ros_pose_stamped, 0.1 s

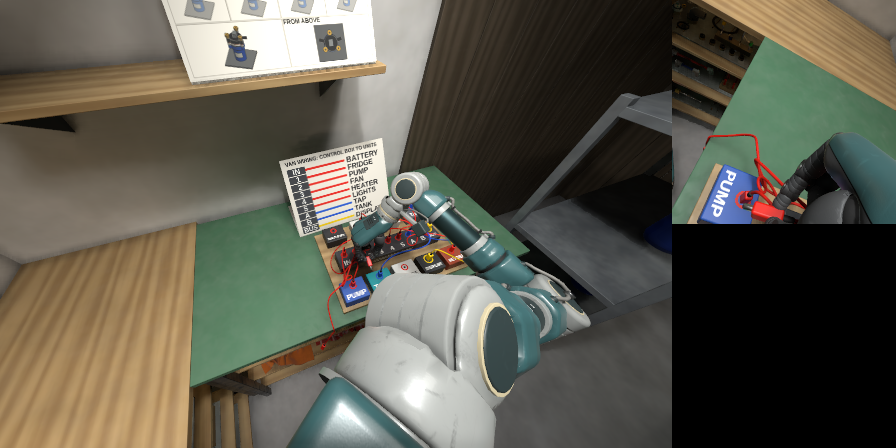R 224 -390 994, -15 0 -99, 67 74 -10, 0, tips 16 38 123, 16 58 125, 7 45 63, -10 43 56, -22 42 51. Base. Head -54 49. Camera 96 -68 1521, 39 -52 -76, -80 -59 0
pose: {position: {x: 0.2241, y: -0.3902, z: 0.9936}, orientation: {x: -0.362, y: -0.929, z: 0.026, w: 0.069}}
gripper: {position: 0.0000}
thumb: {thumb_x: 0.0158, thumb_y: 0.0376, thumb_z: 0.1235}
index: {index_x: 0.0160, index_y: 0.0583, index_z: 0.1251}
middle: {middle_x: 0.0069, middle_y: 0.0446, middle_z: 0.0628}
ring: {ring_x: -0.0101, ring_y: 0.0434, ring_z: 0.0557}
little: {little_x: -0.0219, little_y: 0.0418, little_z: 0.0509}
base: {forward: 0.0000, left: 0.0000, turn_left: 0.000}
head: {pan: -0.935, tilt: 0.856}

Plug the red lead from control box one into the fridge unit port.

pose: {position: {x: 0.2069, y: -0.4101, z: 0.9902}, orientation: {x: -0.341, y: -0.940, z: 0.029, w: -0.008}}
thumb: {thumb_x: 0.0178, thumb_y: 0.0556, thumb_z: 0.1165}
index: {index_x: 0.0190, index_y: 0.0383, index_z: 0.1171}
middle: {middle_x: 0.0068, middle_y: 0.0447, middle_z: 0.0630}
ring: {ring_x: -0.0103, ring_y: 0.0437, ring_z: 0.0554}
little: {little_x: -0.0215, little_y: 0.0418, little_z: 0.0510}
